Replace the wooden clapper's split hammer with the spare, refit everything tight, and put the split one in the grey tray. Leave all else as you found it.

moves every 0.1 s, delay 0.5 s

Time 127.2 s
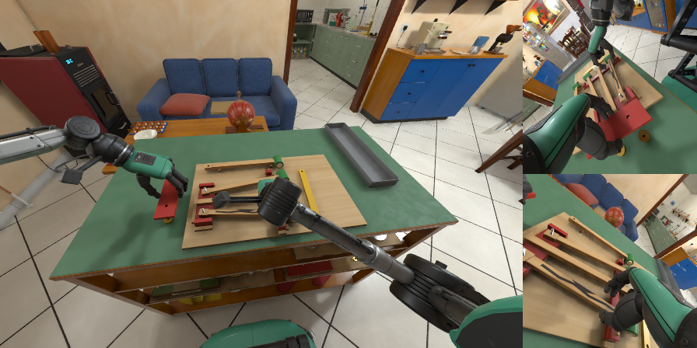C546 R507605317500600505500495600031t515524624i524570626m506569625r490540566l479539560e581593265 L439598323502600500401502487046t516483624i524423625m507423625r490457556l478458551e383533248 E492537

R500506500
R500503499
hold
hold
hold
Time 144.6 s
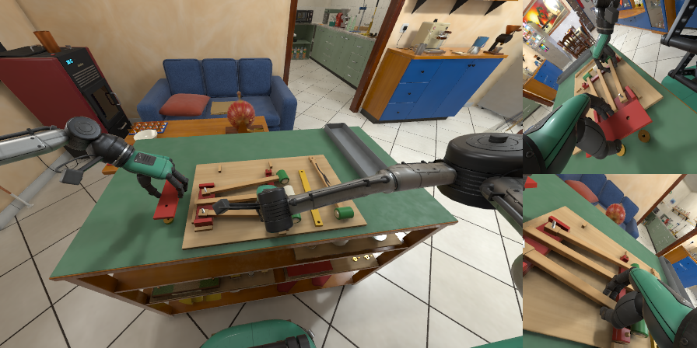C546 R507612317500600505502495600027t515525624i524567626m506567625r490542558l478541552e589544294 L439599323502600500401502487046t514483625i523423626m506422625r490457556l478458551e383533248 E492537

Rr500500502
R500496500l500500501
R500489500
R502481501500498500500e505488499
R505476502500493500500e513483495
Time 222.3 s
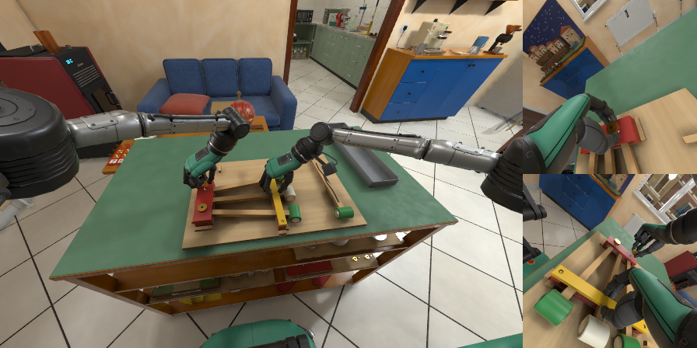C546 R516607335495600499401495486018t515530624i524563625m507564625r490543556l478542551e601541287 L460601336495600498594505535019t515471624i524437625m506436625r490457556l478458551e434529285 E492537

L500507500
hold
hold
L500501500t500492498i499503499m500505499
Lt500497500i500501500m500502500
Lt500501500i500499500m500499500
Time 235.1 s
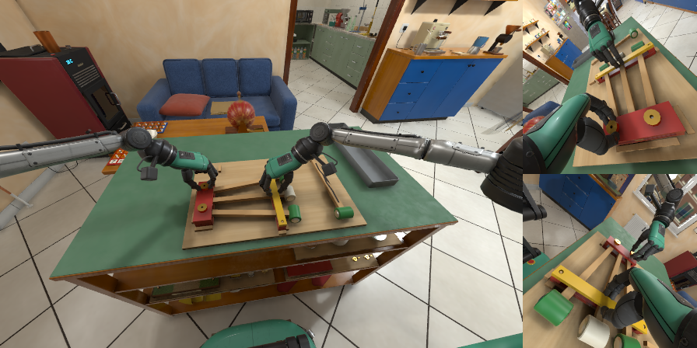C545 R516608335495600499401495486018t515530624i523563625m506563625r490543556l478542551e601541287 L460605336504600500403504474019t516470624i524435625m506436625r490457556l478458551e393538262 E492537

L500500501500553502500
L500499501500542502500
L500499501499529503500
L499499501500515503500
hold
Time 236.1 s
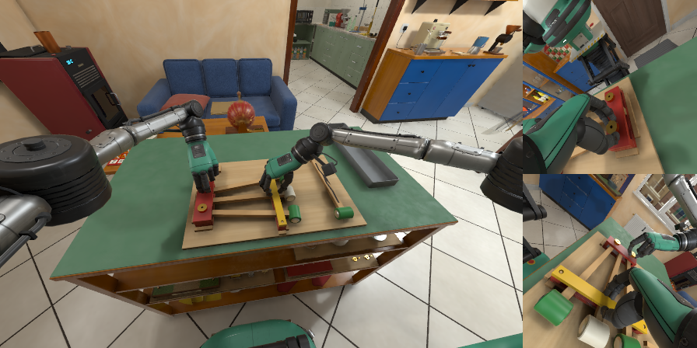C546 R516607335495600499401495486018t515530624i523563625m506563625r490543556l478542551e601541287 L459605337502600495464505593019t515470624i523436625m506436625r490457556l478458551e435543285 E492537

L500498500500490500500t500501500i500499500m500499500
L499497500500479500500t500501500i500498500m500499500e474495495
L499497500500463500500t500502500i500498500m500498500
L499497499500449500500t500502500i500497500m500498500
L499497499500442499500t500506500i500494500m500494500r500501502l500501502e432496467
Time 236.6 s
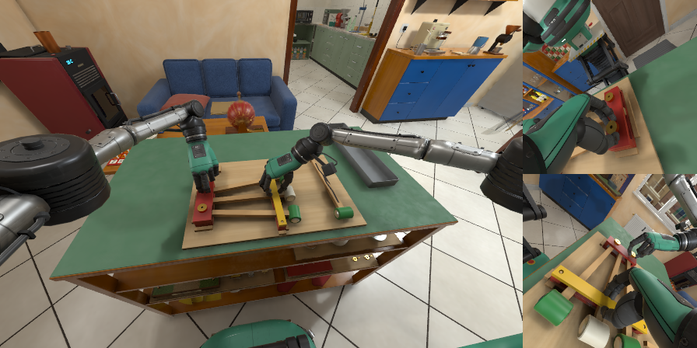C546 R516607335495600499401495486018t515530624i523563625m506563625r490543556l478542551e601541287 L459605336501600495463505593020t515471624i524436625m506436625r490457556l478458551e435543285 E492537

L499498498501441498500i500495500m500494500r500503504l500501503
L500499498501440499500t500504500m500496500r500502506l501502505e444490459
L501499499501442499500r500500504l500501503
L502498499501450498500r500500503l501502503e469483469
L502498499501458498500r500500502l501501503
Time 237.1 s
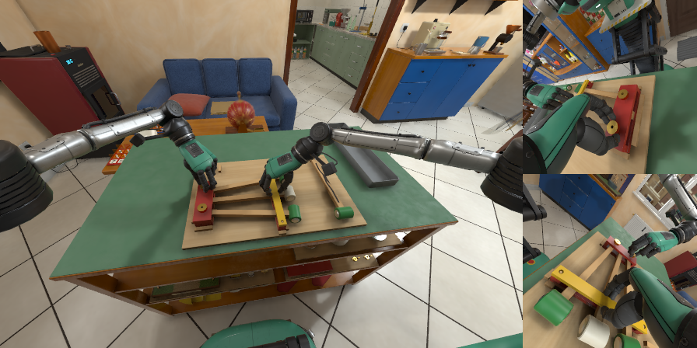C546 R516607335495600499401495486018t515530624i523563625m506563625r490543556l478542551e601540287 L459604336502600497412503547028t515475624i524431625m506432625r490457557l478458551e411541276 E492537

L501499500501462499500r500500502l501501503e490471486
L501500500501466500500r500500502
L502499499501470500500r500500502e501477498
L502500498500472499500l500500501e499492497
L501500499500472499500e496509496
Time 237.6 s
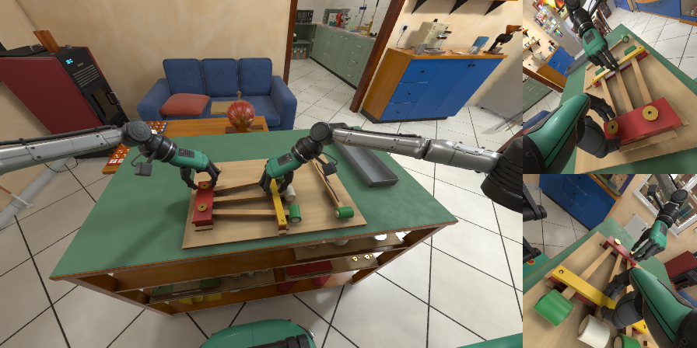C546 R516607335495600499401495486018t515530624i523563625m506563625r490543556l478542551e602540287 L460603336503600501410503456036t515478624i524428625m506428625r490460563l479461557e391533260 E492537

L500499501500467500500e498518500
Rt499509498i500495499m500496498 L500502501499459501500
L501499502500452500500
L501498503501447500500
L501500502501443501500e533506534
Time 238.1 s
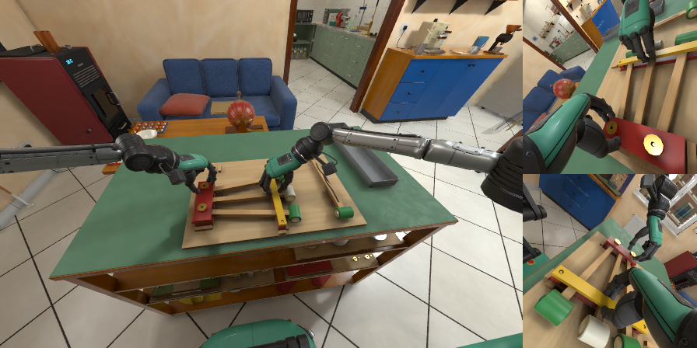C545 R516608335495600499401495486018t515530624i523563625m506563625r490543556l478542551e601541287 L460604335503600503447504415036t515479624i524428625m506428625r490459566l479461560e389526257 E492537

L501500502500441501500
L501499502500440501500e546509536
L501501500499440501500
L500501500498441501500e549511527
L500503500498441501500e550496523
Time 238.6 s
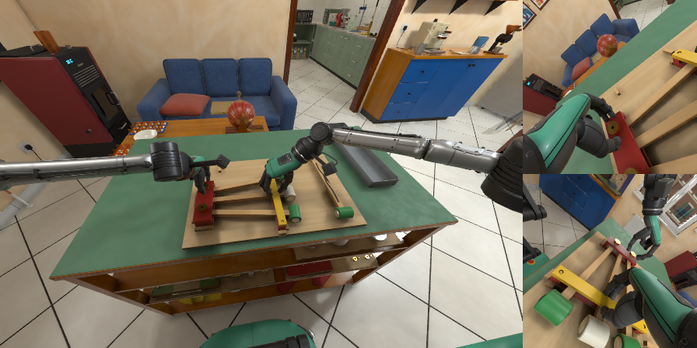C545 R516607335495600499401495486018t514530624i524563625m506563625r490543556l478542551e601541287 L460603336499600504541504409036t515479624i524428625m506428625r490459566l479461560e397532267 E492537

L500503500499444501500e549485519
L501502501499455501500
L500501501499469500500e523503506
L500503499499484499500
hold
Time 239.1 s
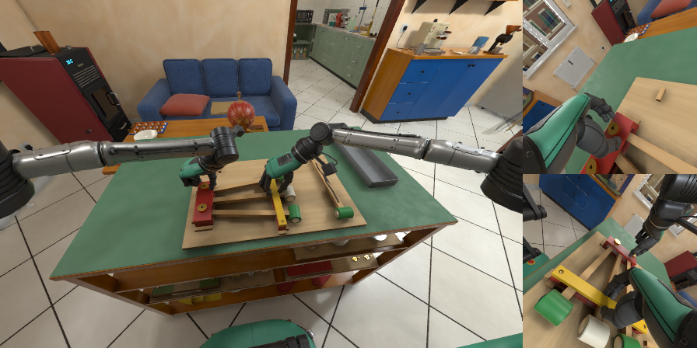C546 R516607335495600499401495486018t514530624i524563625m506563625r490543556l478542551e601540287 L460604336496600501598504482036t515479624i524428625m506428625r490459566l479461560e421536282 E492537

hold
hold
L500499501t500497500i500503500m500504500
Lt500491500i500508500m500509500
Lt500498500i500501500m500501500
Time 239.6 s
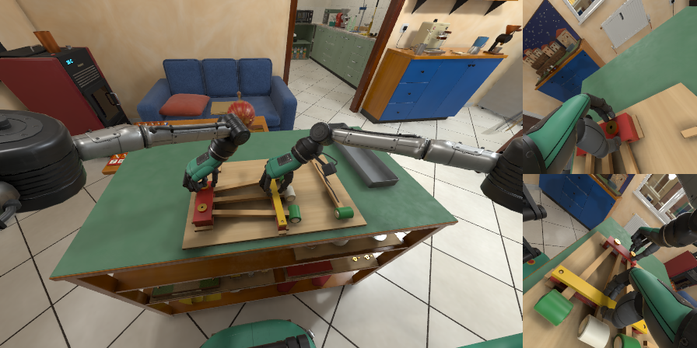C546 R516607335495600499401495486018t514530624i524563625m506563625r490543556l478542551e601540287 L460605336496600499595504530036t515479624i524428625m506428625r490459566l479461560e432535285 E492537

L500500500500501500500t501493499i499503500m500503499r500500499l500499499
L500500500500504500500t500497500i500504500m500505500r500501500l501500500
L500500500500508500500t500496500m500505500
L500500500500517500500t500502500i500505500m500499500r500500501
L500500500500528500500t500495498i499501499m500502498r500499500
L500500500500541501500t501489497i499503499m500506498r500500497l500500498e476483492
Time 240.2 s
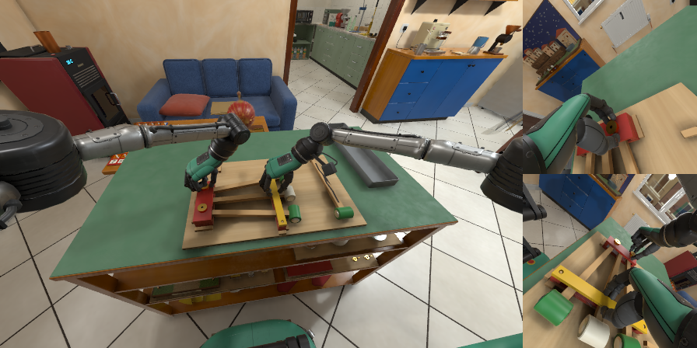C546 R516607335495600499401495486018t514530624i524563625m506563625r490543556l478542551e601540287 L460605337496600498595504530026t515473624i524432625m506432625r490459566l478461559e432535285 E492537

L501499499500551501500t501485496i499505498m500508497r500500497
L500499498500556500500i499506498r500500497l501500497e462480483
L500499499500557500500t499486496i499506498m500507497r500500497
L499499499500557500500r500500497l501500497e457484473
L499499499500557500500r500500497
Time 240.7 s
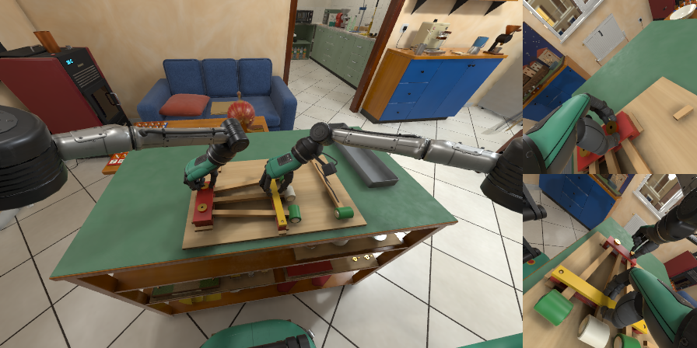C546 R516607335495600499401495486018t514530624i524563625m506563625r490543556l478542551e601540287 L460605337495600500599505489019t516470624i523437625m506435625r490460565l479461559e425531283 E492537

L499499499500557499500t498486496r500500497l500500498e460492467
L499499499500556499500r500499497l500500498
L499499499500550499500e474494473
L499500500500544499500e487487483
Re500499500 L499500500500539499500t499488496m500509497r499499498l500499499e500479493
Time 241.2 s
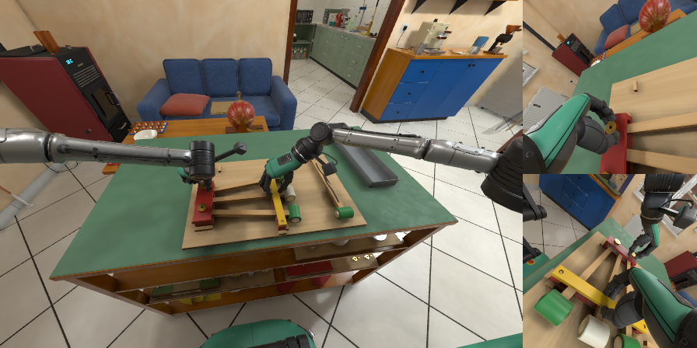C545 R516607335495600499401495486018t514530624i524563625m506563625r490543556l478542551e601541287 L460605336497600503542504409018t517469624i523437625m506436625r490460560l480461555e404523271 E492537

Rt501508498i499494498m500496499 L499499501500531499500
L498499502501524499500e501495499
L498499502501522499500t500487496i500505499r500498499l500499499e491518496
L498499502500522500500t499491498i500502500m500506498
L499500501500523500500t499489497i500503499m500506498l500499499e487538494
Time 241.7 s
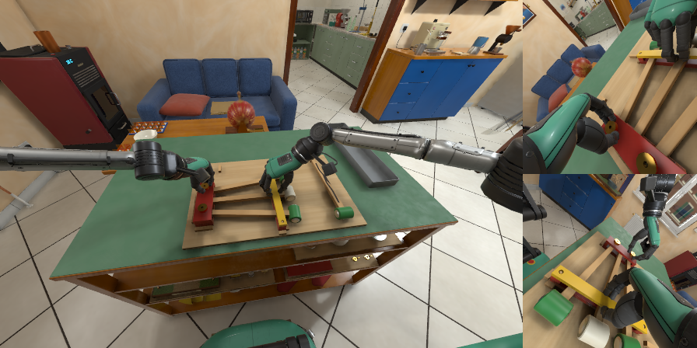C546 R516607335495600499401495486018t514530624i524563625m506563625r490543556l478542551e601540287 L460605335501600503452503413018t515469624i523437625m506435625r490459557l479460552e394517261 E492537

L499500501500529500500t499487496i499505498m500507497e492545498
L498500502500536500500t499485495l500499500e500546503
L497500502500542500500
L498500502500549500500m499507497
L499500502499554500500
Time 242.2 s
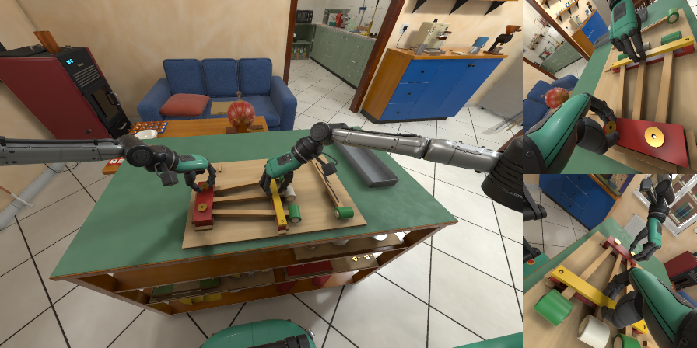C546 R516607335495600499401495486018t515530624i524563625m506563625r490543556l478542551e601540287 L460605335503600502423504436018t516470624i523438625m506436625r490457556l478459551e391524260 E492537

L499500502499557500500t498487496m499509497e549510540
L500500503499558500500
L500500502499558501500e568500537
L501500502499555501500
L501499501500545502500
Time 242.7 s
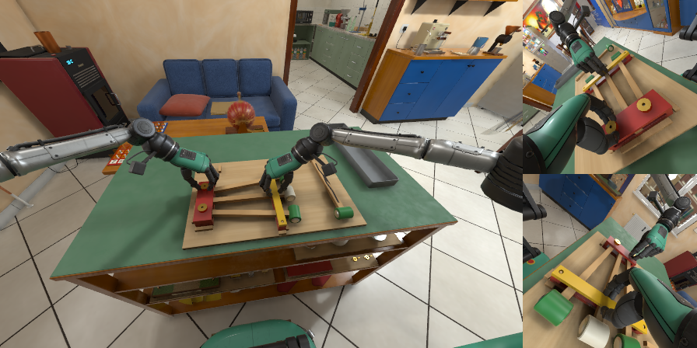C545 R516607335495600499401495486018t514530624i524563625m506563625r490543556l478542551e601540287 L459605336504600499401504510018t516469624i523437625m506435625r490457556l478458551e400541269 E492537

L501499500500532502500
L500499500499517502500
L500499500t496488496
hold
hold
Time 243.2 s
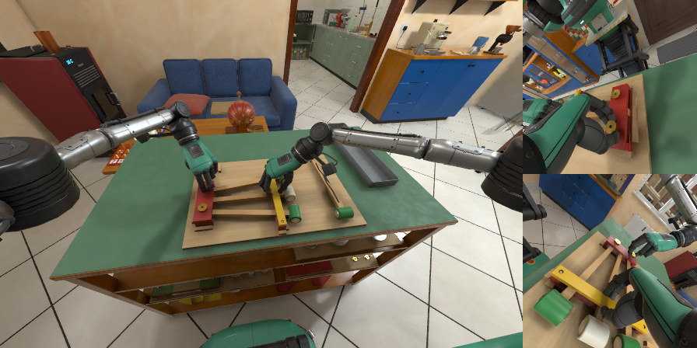C546 R516607335495600499401495486018t515530624i524563625m506563625r490543556l478542551e601540287 L459605336503600496451505587018t517468624i523437625m505435625r490457556l478458551e430542284 E492537

Lt498491498i500504500m500506498
L501499500500499501500t500497500i500501500m500502500
L501498500500491500500t501500500i500499500m500499500
L500497500500479500500t500501500i500498500m500499500e474495495
L499496499499462500500t499502499i500498499m500498499
